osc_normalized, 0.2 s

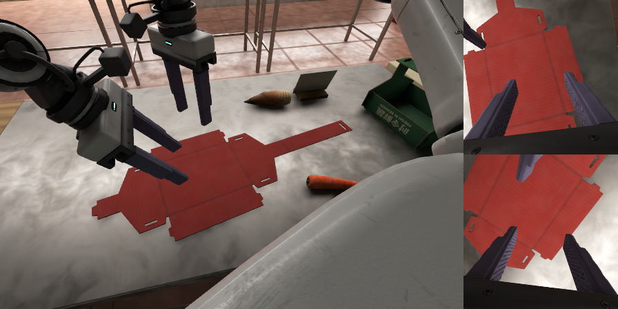R 509 -207 154, -6 0 -100, 97 22 -6, 70. L 416 -116 137, -14 -50 -85, -95 32 -3, 70. Base. Head -35 49. Camera 134 -45 464, 54 -38 -75, -58 -82 0

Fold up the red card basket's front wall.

[0.108, -0.019, -0.072, -0.005, 0.018, -0.236, -0.09, 0.007, -0.112, -0.155, -0.044, 0.054, 0.125, -0.10, 0.000, 0.000, 0.000, 0.000, 0.000]
